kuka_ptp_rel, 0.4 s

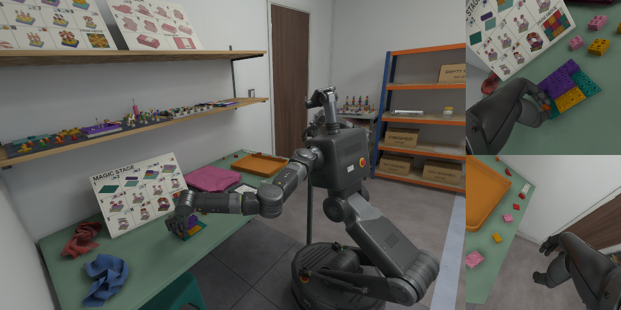R joints 66 69 -28 130 68 -96 47, 449 -300 134, 0 0 -100, 100 0 0, 44, tips 15 17 125, 24 76 125, 6 76 125, -10 40 66, -21 39 60. L joints 119 113 -98 63 103 -65 -42, 246 791 27, -2 2 -100, -97 -23 1, 7, tips 15 -33 124, 24 -55 125, 7 -57 125, -10 -43 56, -22 -42 51. Torso joints 154. Base. Camera -562 1006 648, 79 -50 -34, -56 -82 -9

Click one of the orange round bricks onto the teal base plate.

R: PTP_REL {A1 -0.04, A2 0.04, A3 0.02, A4 0.00, A5 0.01, A6 0.05, A7 -0.01}
R: GRIP(43.9)
L: PTP_REL {A1 -0.74, A2 -0.01, A3 1.80, A4 0.47, A5 -0.69, A6 -0.94, A7 1.01}
L: GRIP(12.1)
L: SET_thumb({thumb_x -0.2, thumb_y 12.1, thumb_z 3.4})
L: SET_index({index_x 0.4, index_y -5.9, index_z 1.5})
L: SET_middle({middle_x 0.9, middle_y -8.8, middle_z 3.2})
